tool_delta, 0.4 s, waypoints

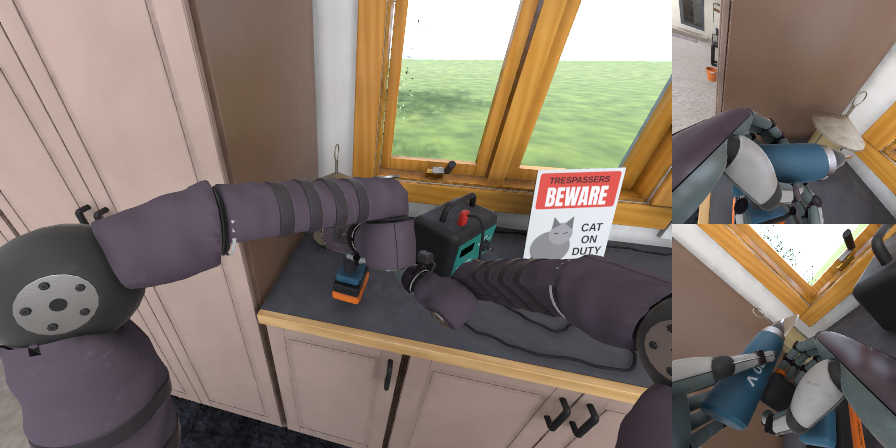R 45 412 542, -94 4 33, 33 -3 95, 57, tips 16 4 140, 22 79 141, 4 74 140, -13 74 136, -27 71 122. L 42 365 556, 28 56 78, 94 0 -33, 46, tips 14 -11 140, 20 -74 141, 3 -70 141, -13 -65 136, -28 -66 121. Camera 605, 0 54 84, 100 0 0

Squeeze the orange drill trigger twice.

R500500500500500500496t500506500i500497499m500498500r500498500l500502499 L502500497500500500485t506466492i499523494m501513494r500501500l500500500
